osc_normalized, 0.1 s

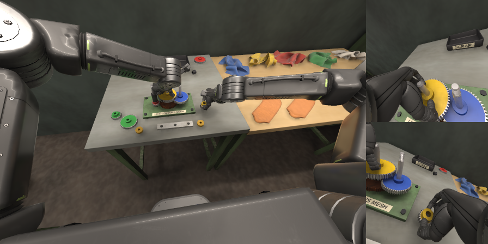R 509 -158 47, 5 29 -96, 98 -17 0, 12, tips 14 22 91, 14 55 92, 5 38 53, -8 36 47, -19 35 43. L 572 0 83, 19 -21 -96, -74 -67 0, 22, tips 13 -15 91, 13 -64 91, 6 -37 62, -8 -34 55, -18 -33 50. Base. Camera 127 -11 453, 59 -8 -80, -14 -99 0

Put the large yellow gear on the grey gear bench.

[-0.001, -0.001, -0.045, 0.000, 0.000, 0.000, 1.00, -0.002, -0.010, 0.007, -0.002, 0.012, 0.009, 0.000, 0.000, 0.000, 0.000, 0.000, 0.000, 0.000, 0.000, 0.000, 0.001, 0.001, -0.007, 0.000, 0.000, 0.000, 0.62, 0.000, 0.000, 0.000, 0.003, 0.006, 0.000, 0.000, 0.000, 0.000, 0.000, 0.000, 0.000, 0.000, 0.000, 0.000, 0.000, 0.000, 0.000]
